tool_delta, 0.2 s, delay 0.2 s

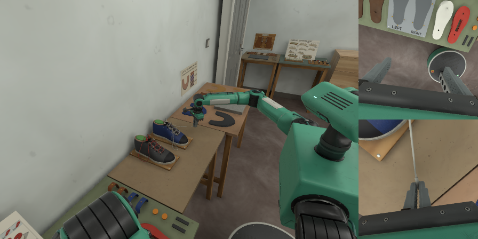R 102 756 1093, -7 100 7, -45 -9 89, 6. L -102 449 118, 0 100 0, 41 0 91, 110. Base. Camera 817, -1 54 84, 100 2 0

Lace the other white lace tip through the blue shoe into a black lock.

R425483526510497514495 L500500500500500500500 B500500500
